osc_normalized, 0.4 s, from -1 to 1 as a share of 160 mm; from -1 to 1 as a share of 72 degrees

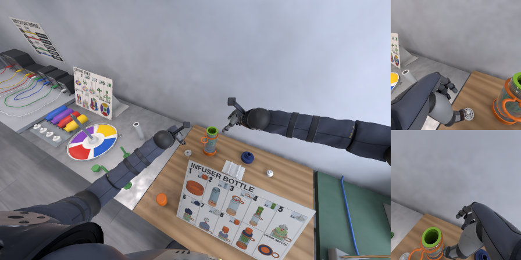R 622 -38 257, 11 47 -88, 97 -23 0, 49, tips 15 3 125, 15 90 126, 6 44 73, -10 40 64, -22 39 58. L 569 173 151, 25 -37 -89, -82 -57 0, 26, tips 15 -18 125, 15 -75 126, 6 -43 74, -10 -40 66, -22 -39 60. Base. Camera 127 16 751, 65 13 -75, 20 -98 0

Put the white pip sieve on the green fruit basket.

[0.005, -0.478, 0.096, 0.130, -0.039, -0.022, -0.03, 0.000, 0.000, 0.000, 0.000, 0.000, 0.000, 0.000, 0.000, 0.000, 0.000, 0.000, 0.000, -0.001, -0.001, 0.007, 0.003, -0.024, -0.430, 0.037, 0.022, 0.028, 0.45, 0.000, 0.000, 0.000, 0.000, 0.000, 0.000, 0.000, 0.000, 0.000, 0.000, 0.000, 0.000, 0.000, 0.000, 0.000, 0.000, 0.000, 0.000]
